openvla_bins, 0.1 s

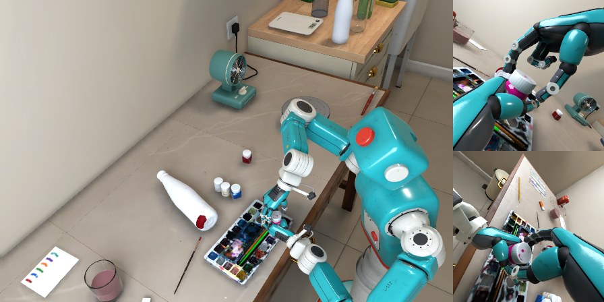R 133 172 1031, 11 73 68, -85 42 -31, 39, tips 10 7 82, 15 55 83, 4 55 83, -7 27 43, -14 26 39. L 137 166 1074, -2 -74 67, 100 -1 1, 0, tips 10 -29 82, 14 -35 76, 3 -22 55, -9 -63 80, -18 -63 71. Camera 966, -7 -72 -69

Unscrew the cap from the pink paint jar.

128 128 128 128 128 128 112 128 136 128 127 120 128 127 121 128 128 128 128 128 128 128 128 128 128 128 128 128 0 128 128 128 128 128 128 128 128 128 128 128 128 128 128 128
